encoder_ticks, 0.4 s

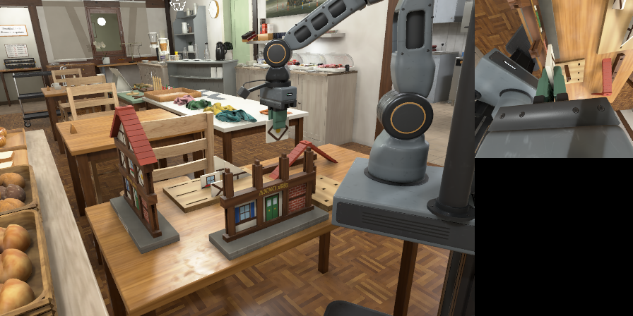R joints -14 -4 128 0 55 -46, 366 79 297, 1 0 -100, 87 -49 1, 5. Torso joints 515. Base. Camera 25 930 521, 46 -82 -33, -88 -47 -4
1883,2005,3504,2048,2677,1525,5,515,0,0,2048

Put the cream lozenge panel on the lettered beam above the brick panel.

1869,1902,3612,2049,2677,1538,0,515,0,0,2048
